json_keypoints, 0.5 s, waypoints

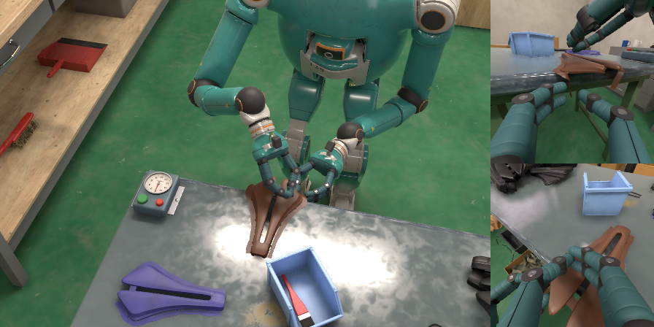R 598 -39 52, 61 54 -59, 66 -75 0, 0, tips 0 -5 145, 12 3 146, -12 3 146. L 530 -8 -23, 92 -38 -6, -38 -92 0, 17, tips 0 18 146, 12 -16 146, -12 -17 146. Camera 1410 85 1089, -63 -18 -75, -25 97 -2
{"right": {"points": [524.8, -103.2, 122.5, 591.2, -31.4, 52.3, 604.4, -46.4, 52.3], "thumb": [0.0, -4.8, 144.7], "index": [11.5, 3.2, 146.1], "middle": [-11.5, 3.2, 146.2]}, "left": {"points": [419.4, 37.6, -15.6, 523.0, -25.3, -23.3, 537.2, 9.1, -23.3], "thumb": [0.0, 17.8, 145.6], "index": [11.5, -16.5, 146.5], "middle": [-11.5, -16.5, 146.5]}}

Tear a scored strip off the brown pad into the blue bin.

{"right": {"points": [524.9, -103.1, 122.4, 591.3, -31.2, 52.2, 604.5, -46.2, 52.2], "thumb": [0.0, -3.6, 144.3], "index": [11.5, 1.6, 145.6], "middle": [-11.5, 1.6, 145.6]}, "left": {"points": [427.6, 14.1, -18.1, 540.0, -31.2, -25.8, 548.5, 5.5, -25.8], "thumb": [0.0, 18.1, 145.6], "index": [11.5, -17.1, 146.8], "middle": [-11.5, -17.1, 146.8]}}
